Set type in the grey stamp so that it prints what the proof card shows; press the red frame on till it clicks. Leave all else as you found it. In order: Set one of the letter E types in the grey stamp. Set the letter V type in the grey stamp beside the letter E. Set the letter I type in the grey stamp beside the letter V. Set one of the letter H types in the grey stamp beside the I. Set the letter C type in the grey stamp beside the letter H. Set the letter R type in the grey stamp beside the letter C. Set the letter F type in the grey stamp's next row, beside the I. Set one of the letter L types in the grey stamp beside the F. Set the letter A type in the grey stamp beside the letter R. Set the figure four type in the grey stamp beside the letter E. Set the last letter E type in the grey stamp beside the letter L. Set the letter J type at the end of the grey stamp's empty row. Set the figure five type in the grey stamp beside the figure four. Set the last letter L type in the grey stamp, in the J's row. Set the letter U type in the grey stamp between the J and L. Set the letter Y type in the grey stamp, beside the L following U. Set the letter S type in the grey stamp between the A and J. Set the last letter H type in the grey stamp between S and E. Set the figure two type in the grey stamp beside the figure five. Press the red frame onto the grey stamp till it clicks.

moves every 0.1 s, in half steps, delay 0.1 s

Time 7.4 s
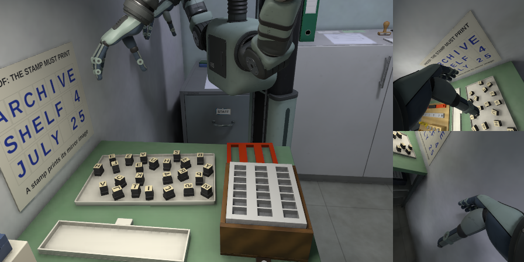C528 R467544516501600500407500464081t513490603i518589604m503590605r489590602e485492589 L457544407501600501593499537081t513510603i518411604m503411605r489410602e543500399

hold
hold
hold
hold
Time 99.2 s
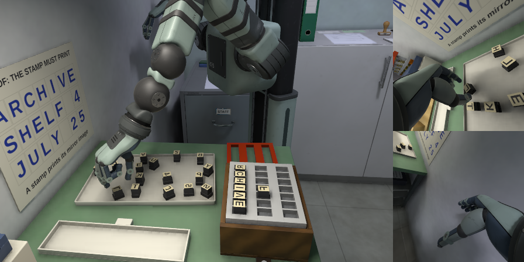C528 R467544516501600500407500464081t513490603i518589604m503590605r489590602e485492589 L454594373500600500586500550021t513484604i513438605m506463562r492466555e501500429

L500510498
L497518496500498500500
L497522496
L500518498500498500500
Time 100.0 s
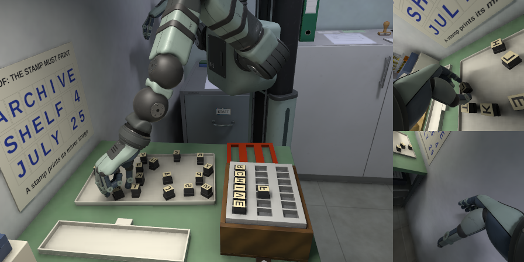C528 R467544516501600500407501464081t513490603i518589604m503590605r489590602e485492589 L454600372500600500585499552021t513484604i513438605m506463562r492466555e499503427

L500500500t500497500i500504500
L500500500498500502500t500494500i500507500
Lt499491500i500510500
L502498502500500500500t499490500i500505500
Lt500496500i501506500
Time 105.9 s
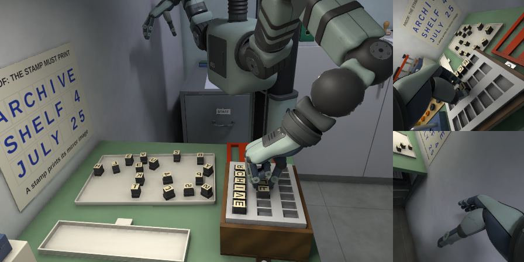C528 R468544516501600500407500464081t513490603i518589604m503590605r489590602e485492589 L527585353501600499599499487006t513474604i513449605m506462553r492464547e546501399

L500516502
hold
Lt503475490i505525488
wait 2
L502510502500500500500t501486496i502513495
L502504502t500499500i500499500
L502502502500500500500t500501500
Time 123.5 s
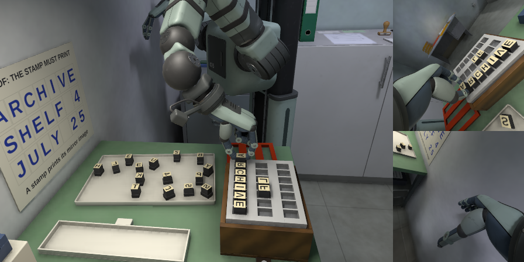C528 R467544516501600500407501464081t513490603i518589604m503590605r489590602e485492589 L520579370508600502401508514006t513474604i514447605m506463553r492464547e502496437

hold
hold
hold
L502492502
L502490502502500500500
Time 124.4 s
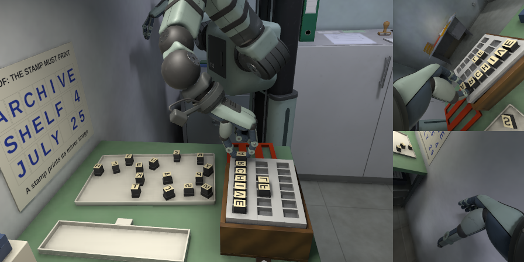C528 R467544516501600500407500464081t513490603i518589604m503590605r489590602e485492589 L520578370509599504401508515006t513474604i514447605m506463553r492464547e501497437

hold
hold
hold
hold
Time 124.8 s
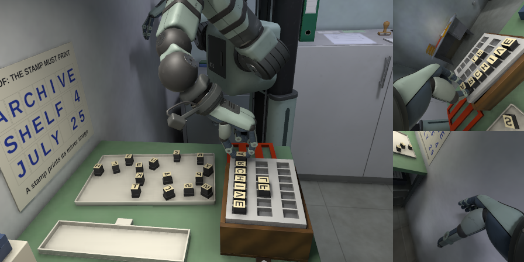C528 R467544516501600500407501464081t513490603i518589604m503590605r489590602e485492589 L520578370512599508402510515006t514474604i514447605m506463553r492464547e500498436

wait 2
L502494502
L502490502
L502490500502502498500
L502494500506504497500
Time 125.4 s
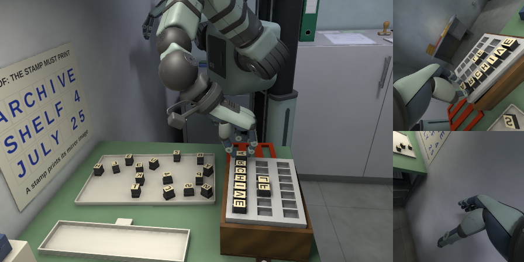C528 R467544516501600500407501464081t513490603i518589604m503590605r489590602e485492589 L520578370512599508402510515006t514474604i514447605m506463553r492464547e500498436

L500500500508502497500
L502502500508502497500
L502500500
L502498500
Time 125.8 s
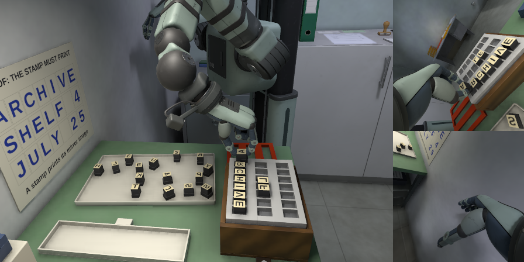C528 R467544516501600500407500464081t513490603i518589604m503590605r489590602e485492589 L520577370514598512402512518006t513474604i514447605m506463553r492464547e499500436

hold
hold
hold
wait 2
L500500502492496510500
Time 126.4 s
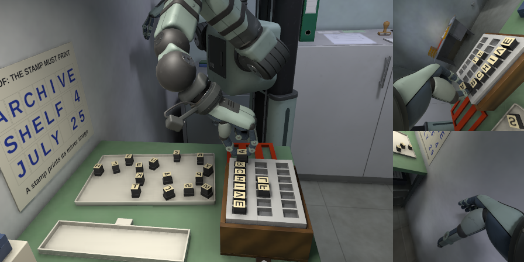C528 R467544516501600500407500464081t513490603i518589604m503590605r489590602e485492589 L520577370515598513402512518006t513474604i514447605m506463553r492464547e498500436

L499502504485492517500
L501500504488494514500
hold
L502502500
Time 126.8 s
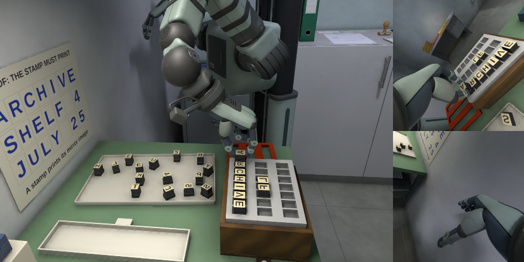C528 R468544516501600500407500464081t513490603i518589604m503590605r489590602e485492589 L520577370506600506401505514006t513474604i514447605m506463553r492464547e503496436

L500506500
L502508502
L503508504
L502508502t502490498i501511497
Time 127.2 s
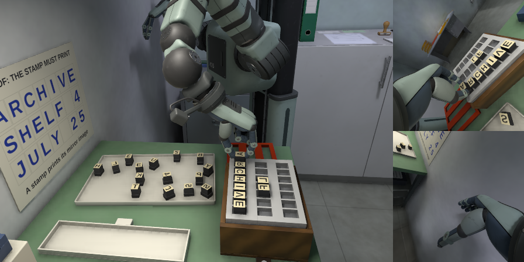C528 R467544516501600500407501464081t513490603i518589604m503590605r489590602e485492589 L519579370506600506401505514006t513474604i514447605m506463553r492464547e503496435

L502506502
L502506502
hold
hold
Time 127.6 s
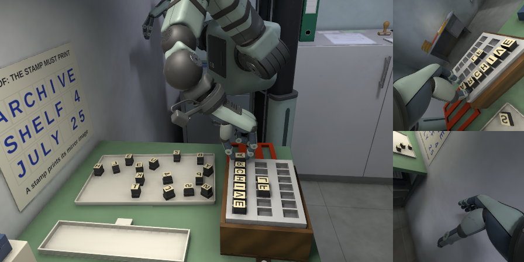C528 R467544516501600500407500464081t513490603i518589604m503590605r489590602e485492589 L520579370506600506401505514006t514474604i513448605m506463553r492464547e503496435

L502508500t501487496i502513496
L502510502t502478492i504521491m500500501
L502514502t503474489i505524488
L502518502t503473488i505526487m500499500
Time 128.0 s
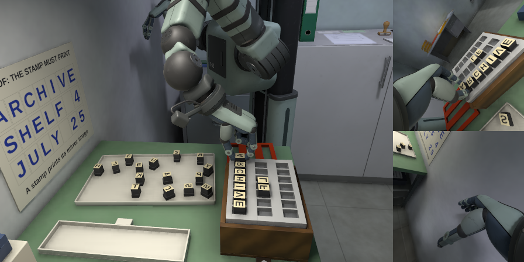C528 R467544516501600500407500464081t513490603i518589604m503590605r489590602e485492589 L520580370506600505401505514006t514474604i513448605m506463553r492464547e503496435

L502520502i505525488
L502522502
L502522500
L502520500
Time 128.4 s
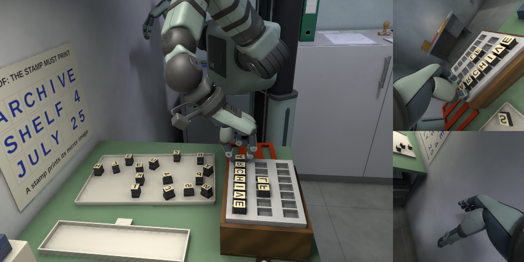C528 R467544516501600499407500464081t513490603i518589604m503590605r489590602e485492589 L519581370506600505401505514005t514473604i513449605m506462553r492464547e503496434

hold
hold
hold
hold
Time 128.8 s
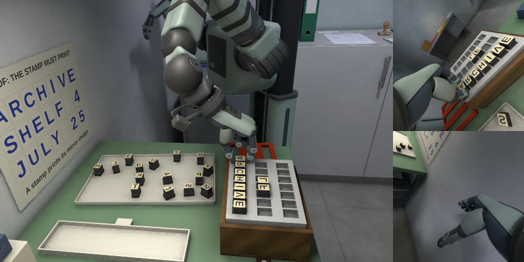C528 R467544516501600499407500464081t513490603i518589604m503590605r489590602e485492589 L519582370506600505401505514005t514473604i513448605m506462553r492464547e503496434

hold
L502510502t500486495i502514495
L502504502500500500500t500501500i500501500
L502502502i500499500
hold
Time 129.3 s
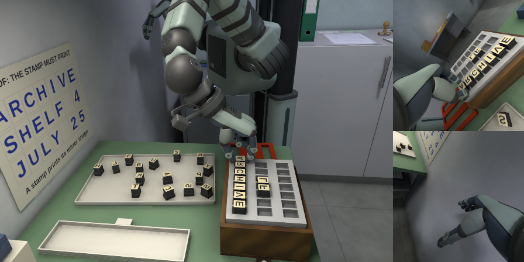C528 R467544516501600500407501464081t513490603i518589604m503590605r489590602e485492589 L519582370506600504401505514007t514474604i513447605m506462553r492464547e503496434

L502500502t501500500
Lt500501500i500499500
Lt500505500i500496500
L500498502t499510500i500491500m500501504r500501504
L500490502t499508500i500493500m500500505
L496482503i500497500m499500505r500501505
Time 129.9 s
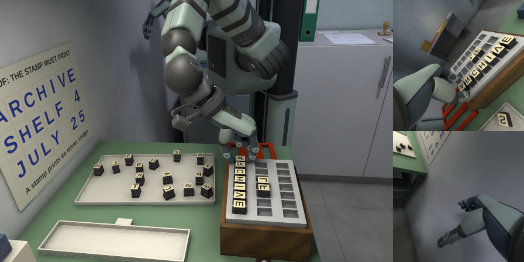C528 R467543516501600500407500464081t513490603i518589604m503590605r489590602e485492589 L519582370506600505401505514015t514479604i513441605m506462554r492464548e503496434

L483476507500496500500t499501500m499500505r500501504
L468476512498490502500r500501504
L449486519498486502500m500501503
L430500527498482502500m500500501
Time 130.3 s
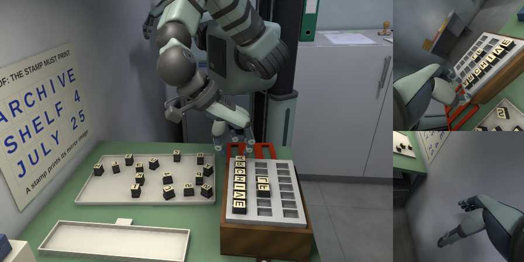C528 R467543516501600500407500464081t513490603i518589604m503590605r489590602e485492589 L516577371505600504401505510021t513484604i513438605m505463560r492466554e503495437

L414514532496478503500m500500501
L406528533497476505500m500500501
L408544533497474505500
L414554532496476503500
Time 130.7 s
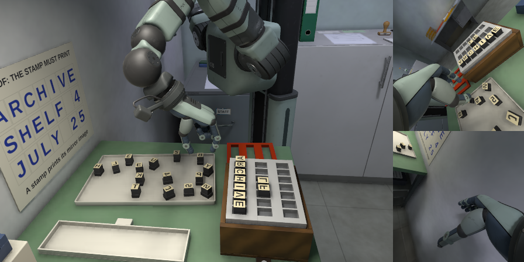C528 R467544516501600500407500464081t513490603i518589604m503590605r489590602e485492589 L500579377503600503400503497020t512484604i513438605m505463561r492466555e501498435

L430554527496482503500
L447548520498486502500
L468534514498492502500
L485522507498496502500
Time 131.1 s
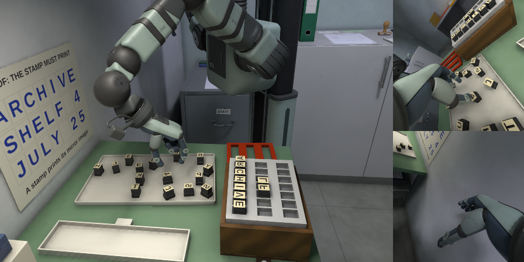C528 R467544516501600500407501464081t513490603i518589604m503590605r489590602e485492589 L482591383501600500402501480020t512484604i513438605m505463562r492466555e496506428

L496508503
hold
hold
hold
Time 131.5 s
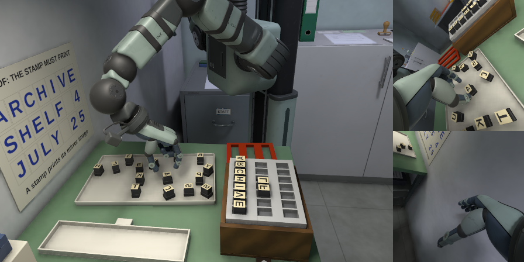C528 R467544516501600500407500464081t513490603i518589604m503590605r489590602e485492589 L480594384500600500402500478020t512484604i513438605m505463562r492466555e495508427

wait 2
L502510502t500497500i500503500
L502520502500498502500t500494500i500506500
L502524502t500491500i500509500
L502522500t500490500i500510500
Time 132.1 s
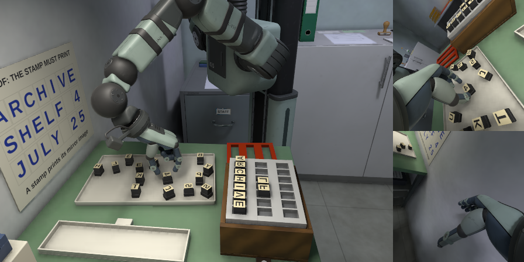C528 R467544516501600500407500464081t513490603i518589604m503590605r489590602e485492589 L480596384500600500402500478016t513481604i513441605m505463562r492466555e495509425

L502514500t500497499i500503499
Lt501494498i501506498m500500498r500500498
Lt502491497i502509496m500500497
Lt501491498i501509498r500500497
Lm500500497
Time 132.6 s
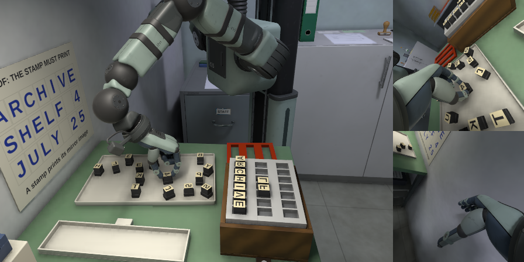C528 R467544516501600500407500464081t513490603i518589604m503590605r489590602e485492589 L480599384499600500403499478006t513474603i513448604m505463560r492466553e494510424

L502498502r500500498
L502488502m500500497r500500498
L502474500500502500500r500500498
L506448497500508500500t501490498i502510497m500500497r500500498
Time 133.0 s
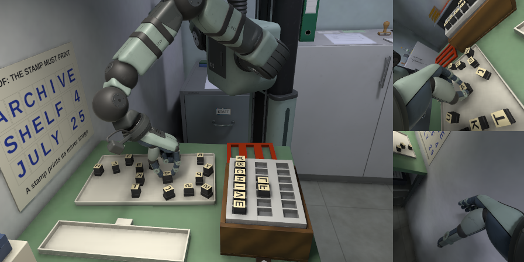C528 R467544516501600500407501464081t513490603i518589604m503590605r489590602e485492589 L480598384500600500403500478006t513474604i513448605m505463557r492466551e495509424

L509426494500518500500
L518416487500534498500m500500498r500499498
L525420479500550498500
L530440472500562500500t501490497m500499498
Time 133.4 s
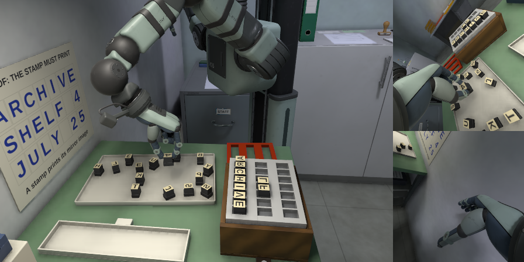C528 R467544516501600500407500464081t513490603i518589604m503590605r489590602e485492589 L482583381500600500400500496006t513474604i514448605m505463554r492466548e496503433

L533462468500570500500e508478566
L536482465500574500500r500499499e506484558
L536494465500576500500
L534500465498576500500e521478527
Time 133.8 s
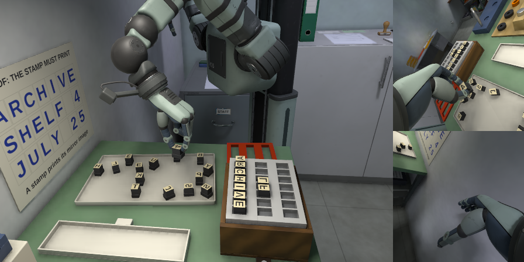C528 R467544516501600500407501464081t513490603i518589604m503590605r489590602e485492589 L489576374500600501412500547007t513474604i514448605m505462552r492465547e498498447

L535500467498574500500e530472511
L537498467498574500500
L536498465500574500500
L534498465500576500500
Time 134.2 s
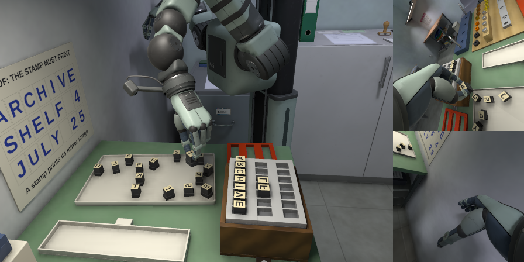C528 R467544516501600500407500464081t513490603i518589604m503590605r489590602e485492589 L496576367500600500450500587007t513474604i514448605m505462552r492464547e504492450

L534500465498576500500e543476470
L536498465498576500500e549476457
L536498465498574500500e561476442
L536498465498574500500e557486435
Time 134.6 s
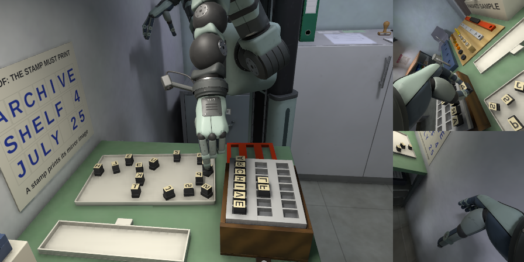C528 R467543516501600500407501464081t513490603i518589604m503590605r489590602e485492589 L504576360500600501504499600007t513474604i514448605m505462552r492464547e514487444

L536500465498576500500e542500431
L534498465498576500500e533512423
L535498467500576498500e540518416
L535498467500576498500e545524411
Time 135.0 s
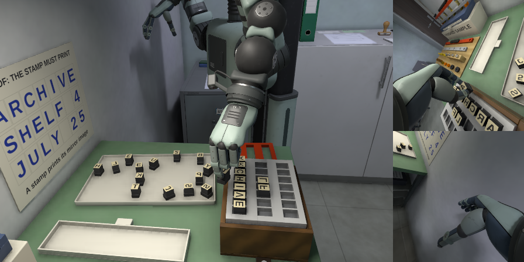C528 R467544516501600500407500464081t513490603i518589604m503590605r489590602e485492589 L511576352500600500555500583007t513474604i514448605m505462552r492464547e524486429

L535498469500576500500e555532409
L535498469500576500500e557544408
L535498469498576500500e565552413
L533498470498574500500e575558419
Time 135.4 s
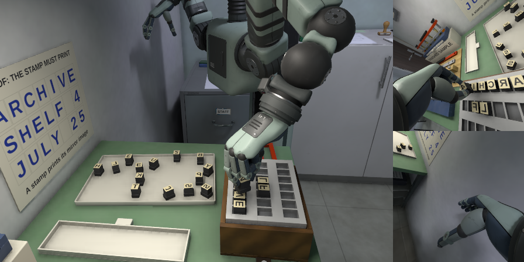C528 R468544516501600500407500464081t513490603i518589604m503590605r489590602e485492589 L518576345500600501591499541007t513474604i514448605m505462552r492464547e535493410

L531498472500570500500e586562427
L528500477500558500500e579562441
L521502482498542500500e559558457
L513510492498524500500e530542472
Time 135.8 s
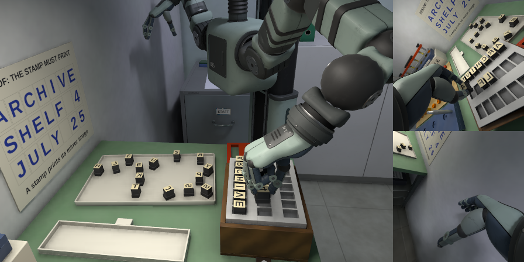C528 R468543515501600500407500464081t513490603i518589604m503590605r489590602e485492589 L525577339500600501600500495007t513474604i514448605m505462552r492464547e551505395

L506518499500510500500e509524484
L500518502
L500514502t502490497i501510497
hold
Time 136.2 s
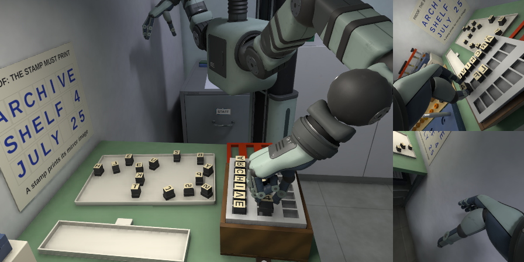C528 R467543516501600500407500464081t513490603i518589604m503590605r489590602e485492589 L525580338500600501599500487007t513474604i514448605m505462552r492464547e555511391

hold
hold
L500500502
hold
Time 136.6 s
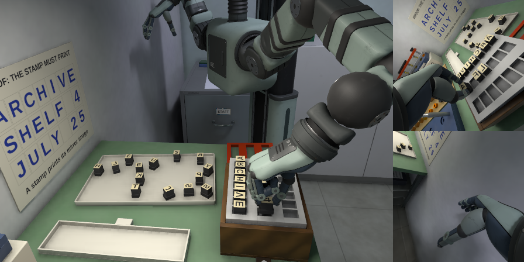C528 R468544516501600500407500464081t513490603i518589604m503590605r489590602e485492589 L525581338500600501599500487006t513474604i513447605m505462552r492464547e555512390

hold
hold
L501496504
L501492504
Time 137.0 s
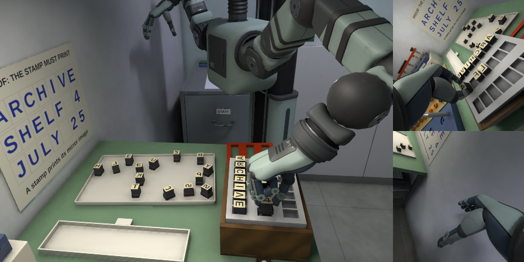C528 R468544516501600500407500464081t513490603i518589604m503590605r489590602e485492589 L525581338500600501599500487006t513474604i513447605m505462552r492464547e555512390

L500492500502502500500
L500496498506502499500
L499500496510502500500
L499498496508502501500
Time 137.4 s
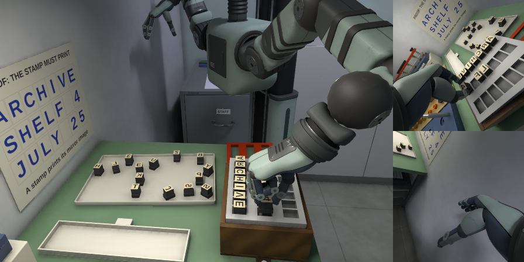C528 R467544516501600500407500464081t513490603i518589604m503590605r489590602e485492589 L525580337500600504599500486006t513474604i513447605m505462552r492464547e556513389

hold
L500498502
hold
hold
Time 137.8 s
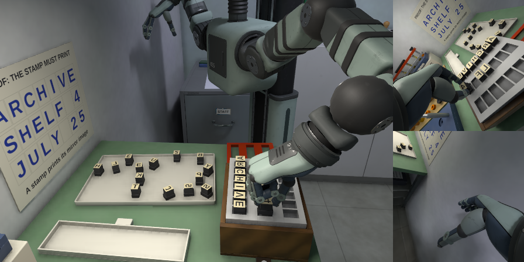C528 R468544516501600500407500464081t513490603i518589604m503590605r489590602e485492589 L525580337500600507599501486006t513474604i513447605m505462552r492464547e559517388

hold
hold
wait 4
L501496504
hold
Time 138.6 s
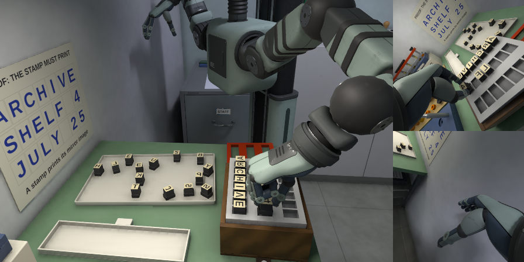C528 R468544516501600500407500464081t513490603i518589604m503590605r489590602e485492589 L525580337500600507599501486006t513474604i513447605m505462552r492464547e559517388

hold
hold
L501498504502502498500
hold
L501502504
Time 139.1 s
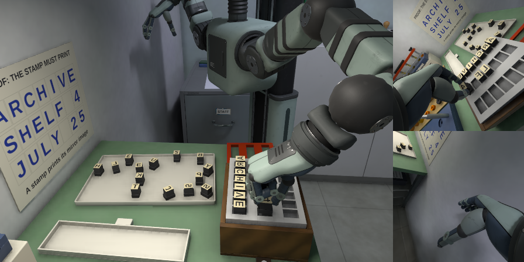C528 R468544516501600500407500464081t513490603i518589604m503590605r489590602e485492589 L525580337501600507599500485006t513474604i513447605m505462552r492464547e559517388

L501506504t500490497
L501506504
L501506504
hold
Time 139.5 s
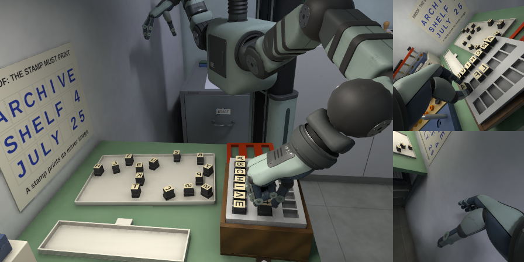C528 R468544516501600500407500464081t513490603i518589604m503590605r489590602e485492589 L525581337501600507599500485006t513474604i513447605m505462552r492464547e558518387

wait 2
L503504504t502483494i503517493m500500501
L503508504t503475489i505525488
L503512504502500500500t503475489i505525488
L503514504t503475489i505525488
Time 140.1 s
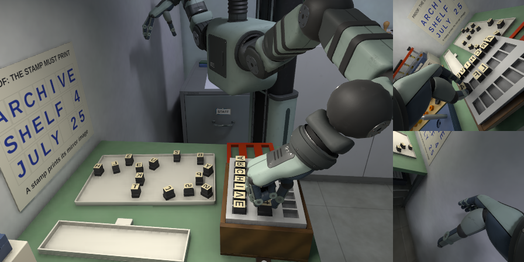C528 R468544516501600500407500464081t513490603i518589604m503590605r489590602e485492589 L525582337501600507599500485006t513473604i513448605m505462553r492464547e558517387

L503520504
L503524504
L503522504
hold
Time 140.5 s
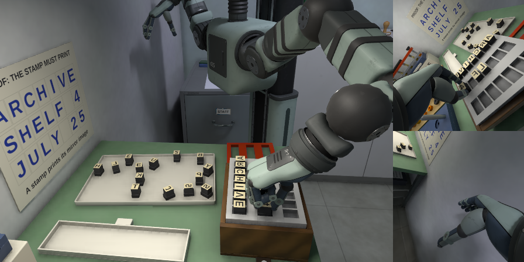C528 R468544516501600500407500464081t513490603i518589604m503590605r489590602e485492589 L525583337501600507599500485005t512473604i513448605m505462553r492464547e558518387

L502514502
hold
hold
hold
